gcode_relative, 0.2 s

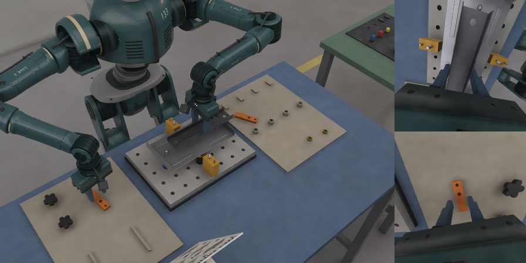R 352 -367 898, 0 1 -100, 17 -99 -1, 35. L 393 2 1001, -1 -1 -100, -100 0 1, 47. Base. Camera 1122 -622 1971, -53 45 -72, 62 78 3

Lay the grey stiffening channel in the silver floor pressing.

T2 G91 G1 X-5.8 Y-18.4 Z-9.2 A0.0 B0.0 C0.0 S36.7
